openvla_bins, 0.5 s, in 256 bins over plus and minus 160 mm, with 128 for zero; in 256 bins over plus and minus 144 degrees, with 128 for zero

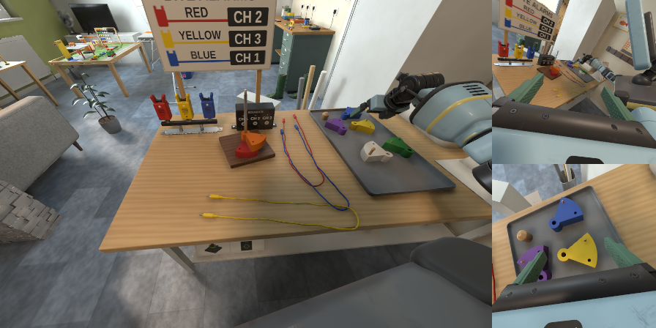R 501 -200 673, 5 9 99, 100 7 -5, 110. L -358 60 70, 73 -44 52, 67 35 -66, 110. Base. Head -15 46. Camera 420, 0 -69 -72

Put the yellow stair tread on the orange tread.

130 148 156 128 128 128 254 128 128 128 128 128 128 255 128 128 128 128 128
